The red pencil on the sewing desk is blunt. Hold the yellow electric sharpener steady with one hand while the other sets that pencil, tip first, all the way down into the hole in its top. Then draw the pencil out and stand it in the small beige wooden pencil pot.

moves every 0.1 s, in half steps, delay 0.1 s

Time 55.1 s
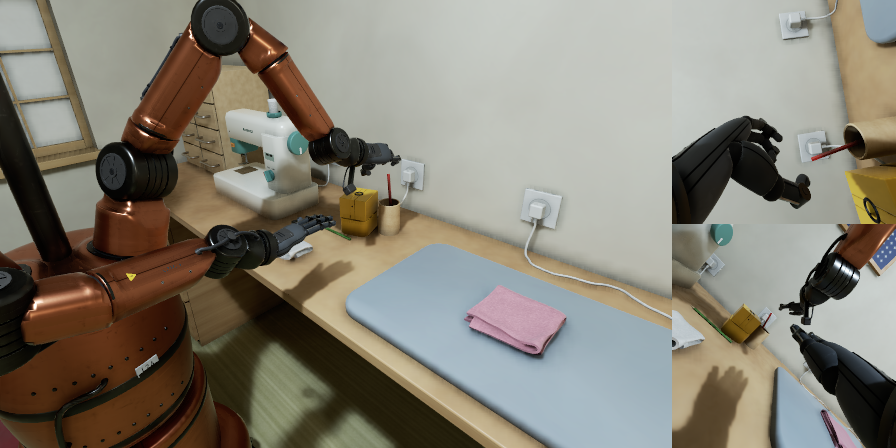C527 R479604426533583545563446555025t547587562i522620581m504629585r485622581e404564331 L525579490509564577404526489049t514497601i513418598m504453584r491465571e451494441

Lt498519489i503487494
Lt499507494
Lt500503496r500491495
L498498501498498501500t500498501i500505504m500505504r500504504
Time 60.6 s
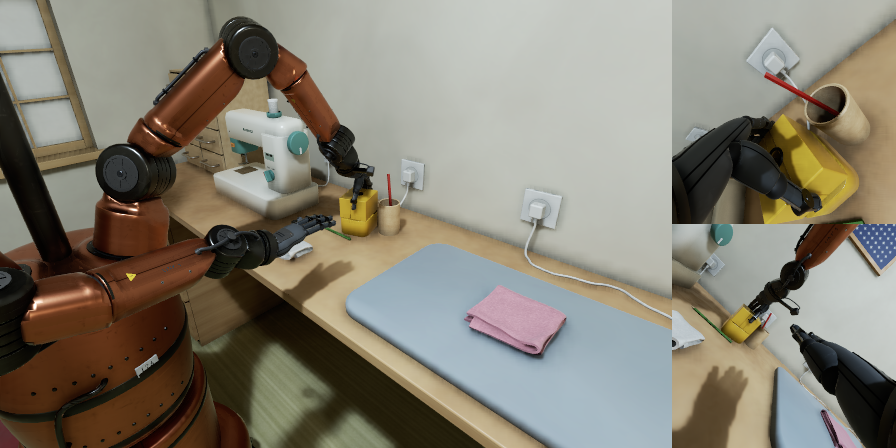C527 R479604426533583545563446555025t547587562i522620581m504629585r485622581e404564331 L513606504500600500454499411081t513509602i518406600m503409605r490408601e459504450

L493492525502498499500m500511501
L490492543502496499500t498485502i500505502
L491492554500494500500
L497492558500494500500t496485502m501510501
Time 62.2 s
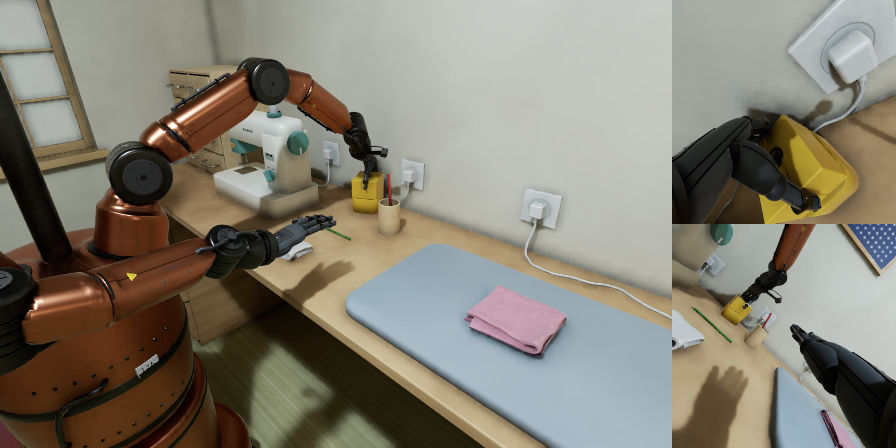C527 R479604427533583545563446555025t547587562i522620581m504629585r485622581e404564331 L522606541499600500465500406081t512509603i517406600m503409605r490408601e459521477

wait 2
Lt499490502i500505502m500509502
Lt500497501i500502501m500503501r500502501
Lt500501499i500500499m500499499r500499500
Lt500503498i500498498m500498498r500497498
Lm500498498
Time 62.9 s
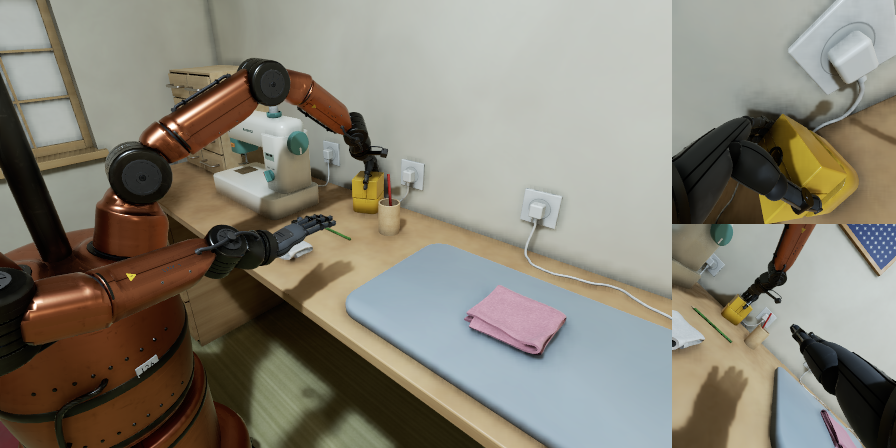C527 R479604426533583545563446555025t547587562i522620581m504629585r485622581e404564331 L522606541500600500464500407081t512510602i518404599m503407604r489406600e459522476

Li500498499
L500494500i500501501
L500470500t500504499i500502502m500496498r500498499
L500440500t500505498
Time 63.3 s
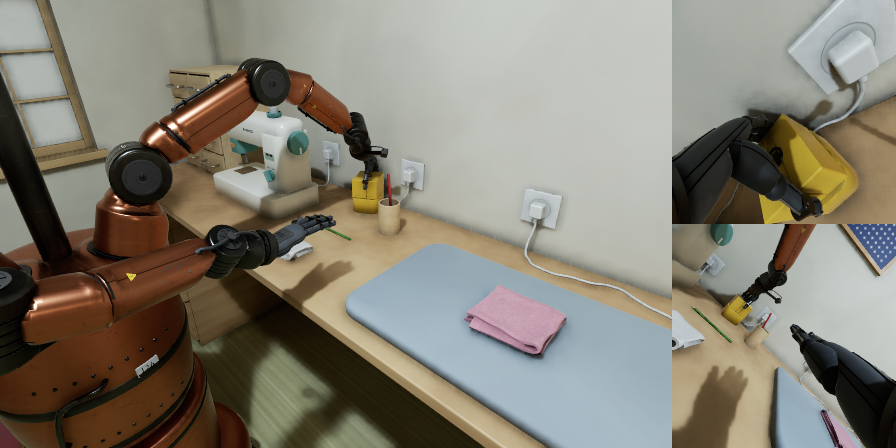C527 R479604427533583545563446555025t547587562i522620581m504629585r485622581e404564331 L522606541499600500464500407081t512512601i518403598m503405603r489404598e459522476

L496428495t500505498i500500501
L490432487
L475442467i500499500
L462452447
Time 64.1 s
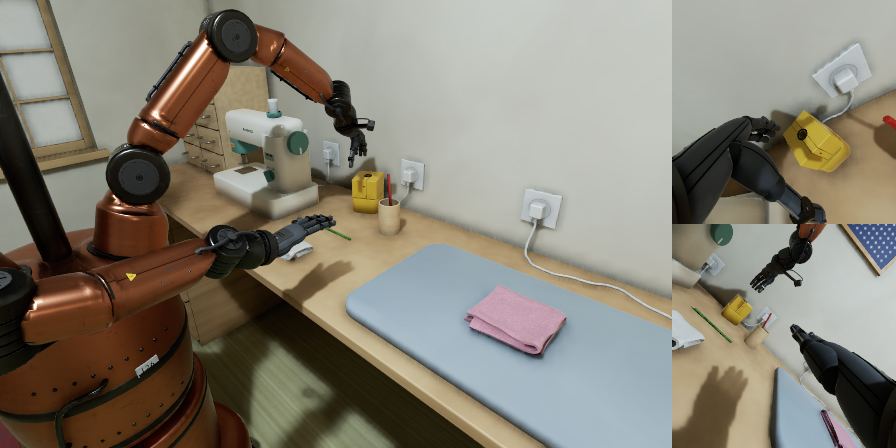C527 R479604426533583545563446555025t547587562i522620581m504629585r485622581e404564331 L511583525500600501465501407081t512518599i518403600m503402601r489402598e446499466

L446462430
L450464434498500501500
L469480459
hold
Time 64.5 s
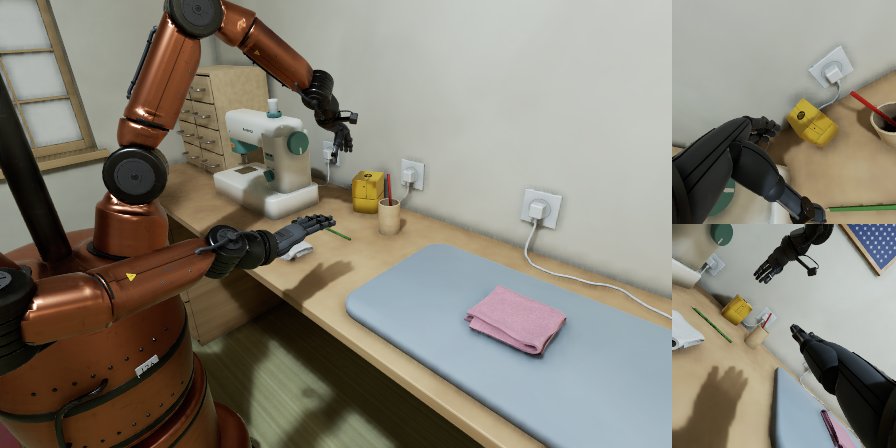C527 R479604426533583545563445555025t547587562i522620581m504629585r485622581e404564331 L500575511500600500465501406081t512518599i518403600m503402601r489402598e434487459

L502500499
hold
hold
hold
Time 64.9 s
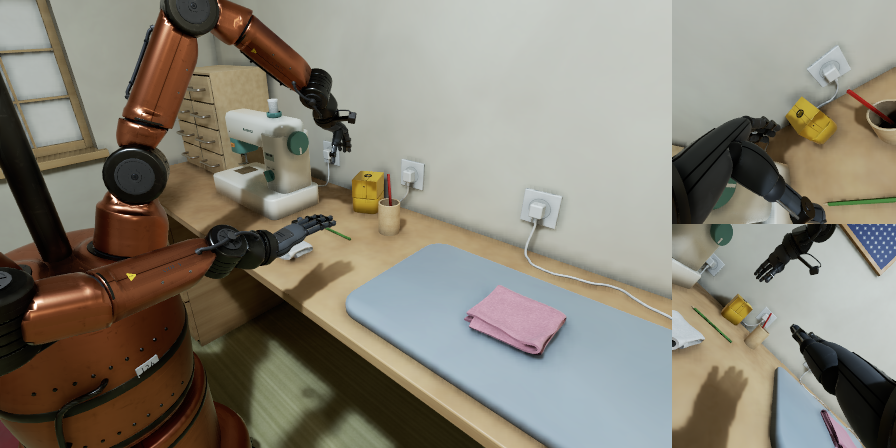C527 R479604426533583545563446555025t547587562i522620581m504629585r485622581e404564331 L500575510500600500465500406081t512518599i518403600m503402601r489402598e432487458

hold
hold
hold
hold
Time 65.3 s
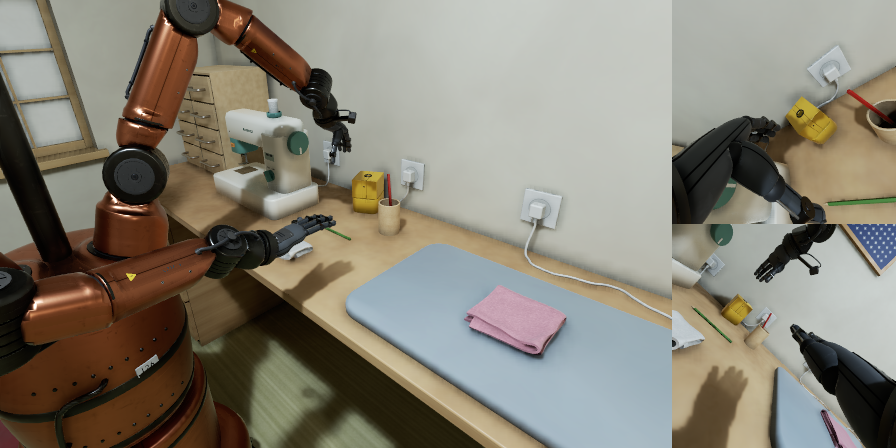C527 R479604426533583545563446555025t547587562i522620581m504629585r485622581e404564331 L500575510500600500465500406081t512518599i518403600m503402601r489402598e432487458

hold
hold
hold
hold
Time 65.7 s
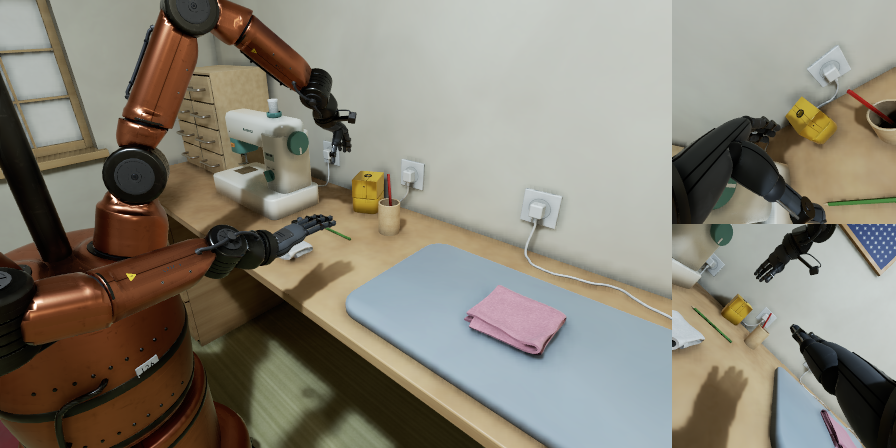C527 R479604426533583545563446555025t547587562i522620581m504629585r485622581e404564331 L500575510500600500465500406081t512518599i518403600m503402601r489402598e432487458

done
